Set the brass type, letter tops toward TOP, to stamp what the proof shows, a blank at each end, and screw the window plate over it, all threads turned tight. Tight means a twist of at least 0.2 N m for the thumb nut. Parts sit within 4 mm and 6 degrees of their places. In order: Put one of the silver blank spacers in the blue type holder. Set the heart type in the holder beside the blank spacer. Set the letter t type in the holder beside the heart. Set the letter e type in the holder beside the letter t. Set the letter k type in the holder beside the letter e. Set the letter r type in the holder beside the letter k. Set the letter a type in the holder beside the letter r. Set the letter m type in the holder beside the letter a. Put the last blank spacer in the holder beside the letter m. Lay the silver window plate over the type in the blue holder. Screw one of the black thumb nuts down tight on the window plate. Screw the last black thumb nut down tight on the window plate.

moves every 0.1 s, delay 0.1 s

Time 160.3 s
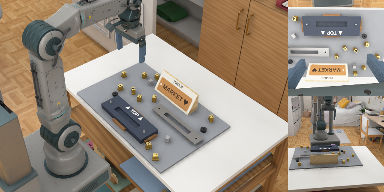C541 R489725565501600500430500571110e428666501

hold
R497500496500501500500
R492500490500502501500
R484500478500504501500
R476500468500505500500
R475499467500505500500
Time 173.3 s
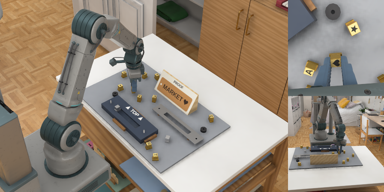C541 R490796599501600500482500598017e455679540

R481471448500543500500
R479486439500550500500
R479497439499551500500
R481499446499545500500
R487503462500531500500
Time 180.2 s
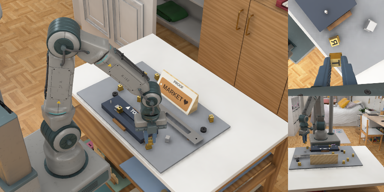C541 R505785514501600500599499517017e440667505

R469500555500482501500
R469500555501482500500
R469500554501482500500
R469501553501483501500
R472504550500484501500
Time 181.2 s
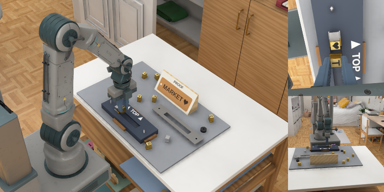C541 R480789559501600500578499563017e437667513

hold
R500503502500499500500
R498506503
R498508502500499500500
R499509500
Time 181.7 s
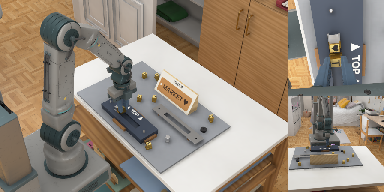C541 R479790560501600500577499563017e438668515

R500508500
R500507500
R499505501
R499502501
hold
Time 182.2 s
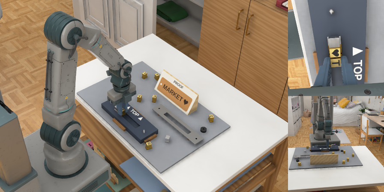C541 R479794560501600501577499564017e440668517

hold
hold
R500501501500500500511
hold
hold
hold
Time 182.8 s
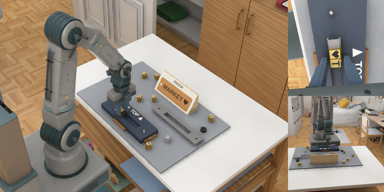C541 R479794560501600500577499564028e440668518

R500495499
R500487499
R500483500
R501487501
R508493506500496500506
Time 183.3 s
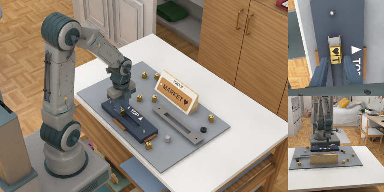C541 R479790560501600501577499564028e438668515

R519497514500491500500
R534500525500484500500
R548501536499477500500
R557501542500473500500
R558502543500472500500
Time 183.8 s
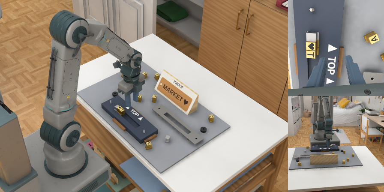C541 R492788570501600500562499578034e445670523

R549507535500477500500
R535513525500483500500
R520513514501490500500
R508507506
hold
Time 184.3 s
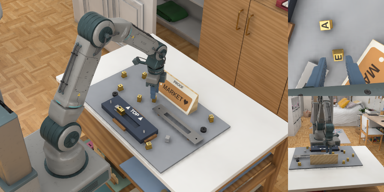C541 R513793585500600500530500595034e462680538

hold
hold
R500507500500501500500
R499514500500502500500
R499514500
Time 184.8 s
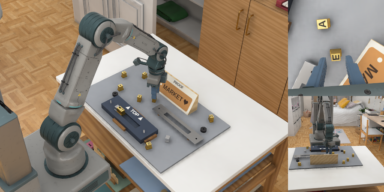C541 R514794586500600500530499595034e463681538

R500509500e505503501
R500504500e504501500
Re502500500
hold
R499500500500501500466
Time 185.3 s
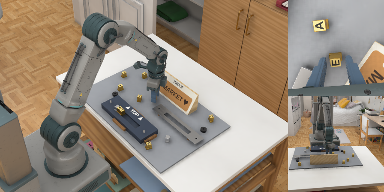C541 R513798586500600500531500595034e465682540

R500500500
hold
hold
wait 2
R498490498
R495480495500502500500
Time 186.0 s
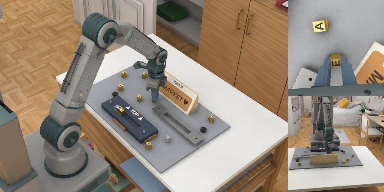C541 R513798586500600500532500595017e465682540

R484471484500508499500
R472469473500515500500
R460478462500521500500
R454490455499524500500
R452499453499525500500
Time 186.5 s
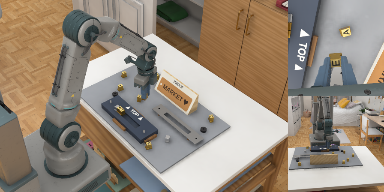C541 R500786574501600501553499585017e452673528

R455500456500524501500
R465500466500518501500
R478500478499512501500
R490500490499506500500
R497502497
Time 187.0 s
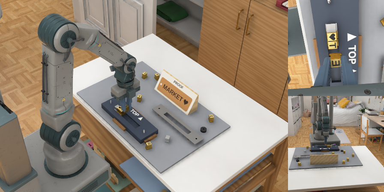C541 R483786556501600500578499563017e437667512

R500506499
R500510500
R500508500
hold
R500500500
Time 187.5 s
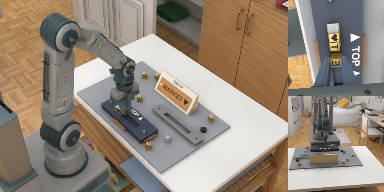C541 R482789556501600500578499563017e438667513

hold
R500501501
R499503502
R498506503
R498508502
R499509501
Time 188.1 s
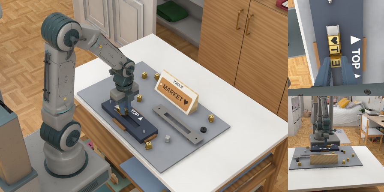C541 R482791557501600500578499563017e439667514

R500508500
R500507500
R499505501
hold
R499500501
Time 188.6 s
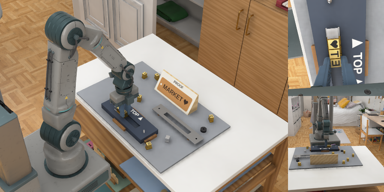C541 R481794557501600500578499563017e441668517

hold
hold
hold
R500501500500500500511
hold
hold
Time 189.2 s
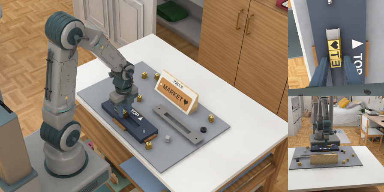C541 R481794557501600500578499563028e441668517

hold
R500494500
R500485500
R501472503500498500500
R504459507500495500500
R511458520500488500506
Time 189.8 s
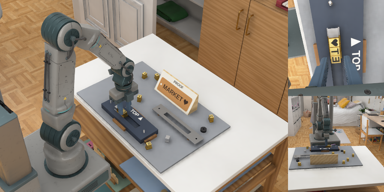C541 R481789558501600500577499564028e438667513

R520470537500479500500
R528486553500470501500
R533495562500464501500
R534499564500461500500
R535501565500461500500
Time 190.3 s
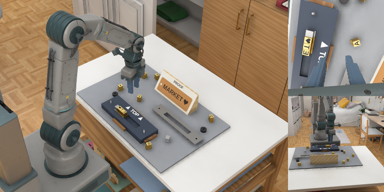C541 R492775578500600500546500589034e443669522

R535501566501461500500
R536501566501461500500
R534503563501462499500
R532510559501465499500
R525521546501473499500
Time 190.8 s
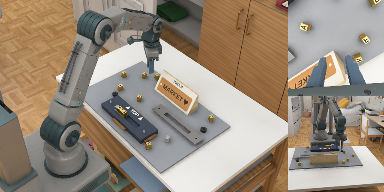C541 R508775608500600500484500599034e462684545

R516536529500483500500
R507539514500491500500
R503533504
R501519500
R500508499
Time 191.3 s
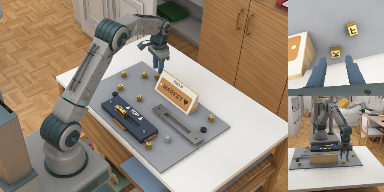C541 R517791625500600500451500587034e472698557

hold
hold
R500500500
R500504500
R499511500500499500500e505504500
R499514501
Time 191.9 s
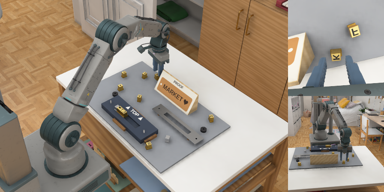C541 R517793625500600500451500587034e472699558

R500512500
R500507500
hold
hold
R500500500500500500466
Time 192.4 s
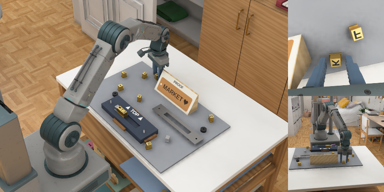C541 R517798625500600500450500587034e474701559

hold
hold
hold
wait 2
R500490499
R498478497500502500500
